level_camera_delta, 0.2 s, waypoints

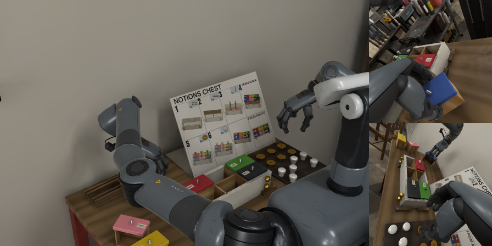R 371 727 1224, -2 100 -1, -100 -2 -7, 43, tips 17 17 124, 26 77 125, 6 77 124, -13 40 67. L -116 820 1086, 0 100 0, -100 0 3, 52, tips 17 -12 123, 27 -80 125, 6 -80 125, -13 -40 59. Base. Camera 936, 0 50 87, 100 0 0

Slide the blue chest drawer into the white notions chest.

R500500500501501499499t500499500i500500500m500499500r500500499 L501454499500499500486t501493500i500504500m500504499r500499499 B500500501
